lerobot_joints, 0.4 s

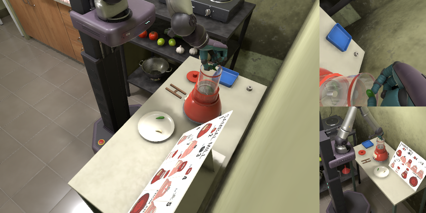R joints -2 31 -10 120 -90 -39 8, 503 60 260, 41 -9 -91, 19 98 -1, 0, tips 18 35 106, 19 56 108, 7 44 67, -10 42 60, -22 40 54. Torso joints 847. Base. Camera 738 -569 803, -40 51 -77, 79 62 0
{"j1.pos": -2.4, "j2.pos": 31.4, "j3.pos": -9.7, "j4.pos": 119.8, "j5.pos": -89.7, "j6.pos": -38.7, "j7.pos": 7.8, "grip.pos": 0, "thumb_x.pos": 17.6, "thumb_y.pos": 34.8, "thumb_z.pos": 106.0, "index_x.pos": 18.6, "index_y.pos": 55.7, "index_z.pos": 108.2, "middle_x.pos": 6.7, "middle_y.pos": 43.9, "middle_z.pos": 67.2, "ring_x.pos": -9.9, "ring_y.pos": 41.7, "ring_z.pos": 60.0, "little_x.pos": -21.8, "little_y.pos": 40.2, "little_z.pos": 54.2, "t1.pos": 846.8, "forward.pos": 0.0, "left.pos": 0.0, "turn_left.pos": 0.0}

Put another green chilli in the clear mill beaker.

{"j1.pos": -1.8, "j2.pos": 33.0, "j3.pos": -9.2, "j4.pos": 119.7, "j5.pos": -87.6, "j6.pos": -39.3, "j7.pos": 4.5, "grip.pos": 1, "thumb_x.pos": 17.7, "thumb_y.pos": 37.1, "thumb_z.pos": 105.0, "index_x.pos": 18.9, "index_y.pos": 52.7, "index_z.pos": 106.8, "middle_x.pos": 6.7, "middle_y.pos": 44.1, "middle_z.pos": 66.8, "ring_x.pos": -9.9, "ring_y.pos": 41.8, "ring_z.pos": 60.1, "little_x.pos": -21.6, "little_y.pos": 40.1, "little_z.pos": 54.3, "t1.pos": 846.8, "forward.pos": 0.0, "left.pos": 0.1, "turn_left.pos": 0.0}
